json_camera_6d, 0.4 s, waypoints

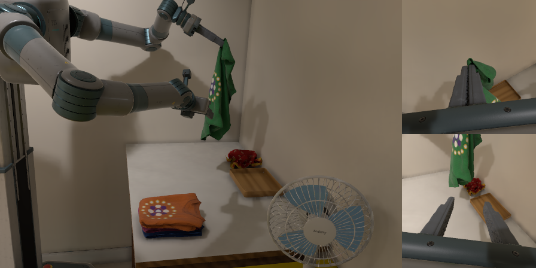R 2 -73 1393, 28 18 94, 93 19 -32, 60. L 85 -384 1622, 86 49 16, -12 49 -86, 2. Base. Camera 1539, 5 -95 -32
{"right": {"position": [0.002, -0.073, 1.393], "rotation": [0.236, -0.965, 0.116, 0.929, 0.189, -0.317], "gripper": 0.060}, "left": {"position": [0.085, -0.384, 1.622], "rotation": [0.504, -0.719, -0.479, -0.118, 0.492, -0.862], "gripper": 0.002}, "base": [0.000, 0.000, 0.000]}

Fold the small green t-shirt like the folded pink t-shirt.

{"right": {"position": [0.008, -0.093, 1.405], "rotation": [0.150, -0.987, 0.056, 0.960, 0.132, -0.247], "gripper": 0.060}, "left": {"position": [0.085, -0.384, 1.623], "rotation": [0.503, -0.719, -0.479, -0.117, 0.493, -0.862], "gripper": 0.000}, "base": [0.000, 0.000, 0.000]}
